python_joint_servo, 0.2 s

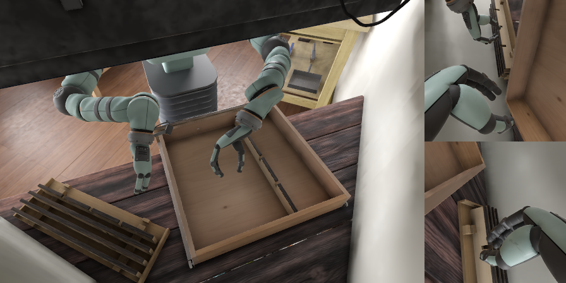R joints 67 48 -45 96 57 -111 80, 642 -254 920, 13 -42 -90, 98 -6 17, 14, tips 13 26 104, 18 52 105, 3 52 105. L joints 87 28 -51 56 104 -54 -56, 710 -26 971, 61 -14 -78, 9 99 -11, 37, tips 12 -15 104, 18 -64 106, 4 -64 105. Torso joints 190. Base. Camera 997 -155 1452, -62 19 -76, 33 94 -3
right.servo_j([1.162, 0.846, -0.778, 1.683, 0.999, -1.940, 1.402])
right.gripper.move(0.014)
right.move_thumb(0.013, 0.026, 0.104)
right.move_index(0.018, 0.052, 0.105)
right.move_middle(0.003, 0.052, 0.105)
left.servo_j([1.523, 0.480, -0.886, 0.980, 1.811, -0.951, -0.985])
left.gripper.move(0.037)
left.move_thumb(0.012, -0.015, 0.104)
left.move_index(0.018, -0.064, 0.106)
left.move_middle(0.004, -0.064, 0.105)
torso.move(0.190)
base.move(0.000, 0.000, 0.000)

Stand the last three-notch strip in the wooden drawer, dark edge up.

right.servo_j([1.152, 0.849, -0.746, 1.621, 1.015, -2.030, 1.500])
right.move_thumb(0.013, 0.027, 0.105)
right.move_index(0.018, 0.052, 0.106)
right.move_middle(0.003, 0.053, 0.106)
left.servo_j([1.523, 0.481, -0.885, 0.981, 1.812, -0.952, -0.985])
